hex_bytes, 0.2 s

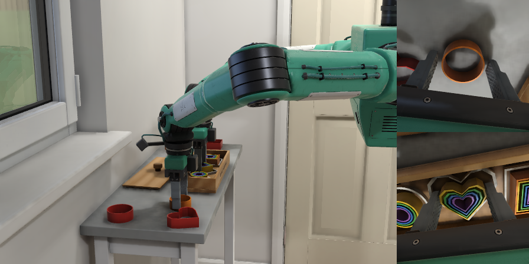R 2 448 1473, 0 100 0, 19 0 98, 60. L -51 460 1226, 0 100 1, 19 -1 98, 67. Base. Camera 484, 0 23 97, 100 1 0

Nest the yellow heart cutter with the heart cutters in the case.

8027F980F8008008005247F67FE8047FA7FF81D94D800800800
